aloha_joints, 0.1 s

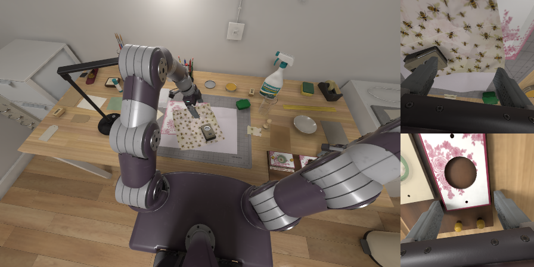R joints 57 33 23 87 0 37 34, 291 -549 26, 0 0 -100, 100 -2 0, 86. L joints -4 36 6 94 30 45 -112, 499 79 92, 1 -35 -94, 100 -6 3, 94. Torso joints 580. Base. Camera 8 7 689, 49 6 -87, 13 -99 0
[-0.068, 0.636, 0.103, 1.648, 0.519, 0.791, -1.947, 1.00, 1.000, 0.573, 0.403, 1.527, -0.005, 0.639, 0.599, 0.91, 0.580, 0.000, 0.000, 0.000]

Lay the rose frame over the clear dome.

[-0.068, 0.636, 0.103, 1.648, 0.519, 0.791, -1.947, 1.00, 1.001, 0.572, 0.404, 1.528, -0.006, 0.639, 0.599, 0.87, 0.580, 0.000, 0.000, 0.000]
